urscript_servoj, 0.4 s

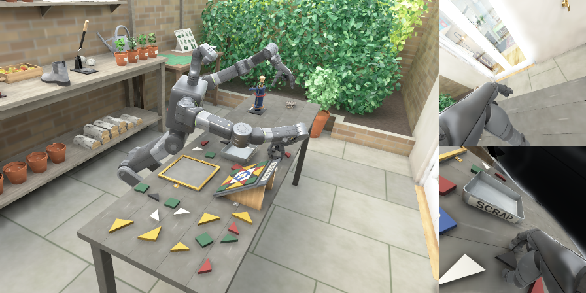R joints 91 25 -72 45 109 -111 -112, 566 -206 14, 0 0 -100, -75 67 0, 44, tips 15 17 124, 24 76 125, 6 76 125, -10 40 66, -22 39 60. L joints 121 31 -71 81 75 -98 47, 584 156 313, 0 0 -100, -100 0 0, 96, tips 15 12 123, 23 -106 124, 6 -106 125, -10 -40 66, -22 -39 60. Torso joints 182. Base. Camera 334 -1622 823, -5 87 -48, 99 10 7
servoj([1.5851, 0.4353, -1.2617, 0.7936, 1.8967, -1.9325, -1.9515]) # right
rq_move(139) # right
set_thumb([0.015, 0.017, 0.124]) # right
set_index([0.024, 0.076, 0.125]) # right
set_middle([0.006, 0.076, 0.125]) # right
set_ring([-0.010, 0.040, 0.066]) # right
set_little([-0.022, 0.039, 0.060]) # right
servoj([2.1106, 0.5411, -1.2373, 1.4122, 1.3098, -1.7184, 0.8131]) # left
rq_move(0) # left
set_thumb([0.015, 0.012, 0.123]) # left
set_index([0.023, -0.106, 0.124]) # left
set_middle([0.006, -0.106, 0.125]) # left
set_ring([-0.010, -0.040, 0.066]) # left
set_little([-0.022, -0.039, 0.060]) # left
set_torso([0.182])
set_base([0.000, 0.000, 0.0000])

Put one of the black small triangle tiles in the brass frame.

servoj([1.5849, 0.4375, -1.2610, 0.8003, 1.8956, -1.9316, -1.9471]) # right
rq_move(174) # right
set_thumb([0.015, 0.024, 0.124]) # right
set_index([0.024, 0.068, 0.125]) # right
set_middle([0.006, 0.067, 0.125]) # right
set_ring([-0.010, 0.040, 0.067]) # right
set_little([-0.021, 0.039, 0.060]) # right
set_little([-0.021, -0.039, 0.061]) # left
set_base([0.000, 0.000, -0.0001])
